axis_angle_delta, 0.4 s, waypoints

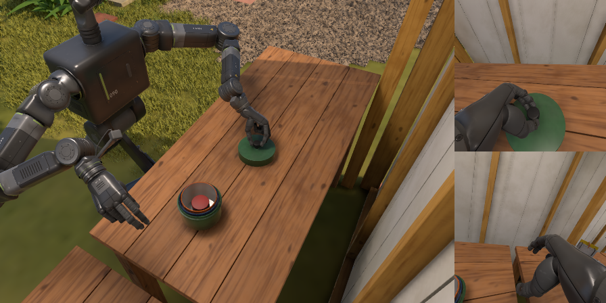R 488 -354 1088, 48 13 -87, 81 -45 38, 73, tips 15 3 124, 24 91 126, 6 91 125, -10 40 66, -22 39 60. L 541 183 908, 25 -43 -87, -87 -50 0, 21, tips 15 -28 124, 24 -64 125, 7 -64 125, -10 -40 62, -21 -39 56. Base. Camera 932 -595 1792, -38 56 -73, 84 54 -3

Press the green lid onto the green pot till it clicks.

right position: 0.0 0.0 0.0; gripper: 7.3; thumb: 0.0 0.0 0.0; index: 0.0 0.0 0.0; middle: 0.0 0.0 0.0; ring: 0.0 0.0 0.0; little: 0.0 0.0 0.0
left position: -0.2 -3.5 3.7; rotation: -0.67 -0.62 -0.41 0.1; gripper: 0.6; thumb: 0.3 -2.8 -1.0; index: -0.2 1.5 -0.5; middle: -0.1 1.5 -0.7; ring: 0.0 -0.1 -0.4; little: 0.0 0.0 -0.3
base: 0.0 0.0 0.0
